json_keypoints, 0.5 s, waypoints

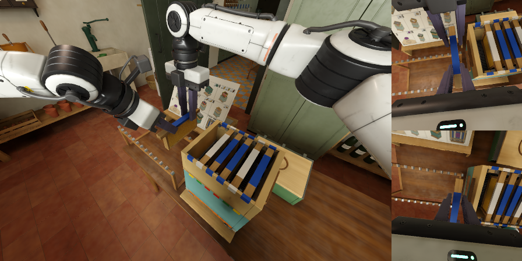R 529 26 366, 0 0 -100, -64 -76 0, 29. L 463 82 362, 44 -37 -82, -64 -77 0, 19. Base. Camera 152 0 650, 72 0 -69, 0 -100 0
{"right": {"points": [528.7, 26.4, 485.8, 544.6, 45.3, 365.8, 512.9, 7.6, 365.8]}, "left": {"points": [409.9, 126.5, 460.3, 450.1, 67.0, 362.2, 475.1, 96.9, 362.1]}, "base": [0.0, 0.0, 0.000]}

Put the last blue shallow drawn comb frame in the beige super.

{"right": {"points": [528.6, 26.4, 486.0, 535.0, 34.2, 366.0, 522.1, 18.9, 366.0]}, "left": {"points": [409.6, 126.5, 460.2, 446.1, 62.4, 362.2, 478.8, 101.5, 362.0]}}
